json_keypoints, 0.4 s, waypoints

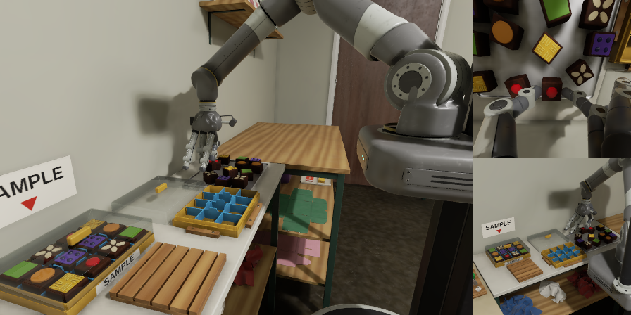R 631 -172 62, 0 4 -100, -2 100 4, 36, tips 0 -32 176, 30 116 165, 0 28 178, -30 113 166. Camera 241 657 336, 31 -91 -28, -95 -32 0
{"arm": {"points": [631.5, -176.6, 182.0, 631.9, -200.5, 61.1, 630.8, -144.2, 63.1], "thumb": [0.0, -31.6, 175.7], "index": [30.3, 115.8, 164.7], "middle": [0.0, 28.0, 177.8], "ring": [-30.3, 113.1, 166.2]}}

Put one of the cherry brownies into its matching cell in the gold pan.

{"arm": {"points": [611.1, -129.4, 211.9, 611.1, -145.3, 91.3, 610.4, -104.8, 92.7], "thumb": [0.0, -28.2, 175.0], "index": [30.3, 114.9, 165.4], "middle": [0.0, 23.5, 176.6], "ring": [-30.3, 107.2, 170.3]}}
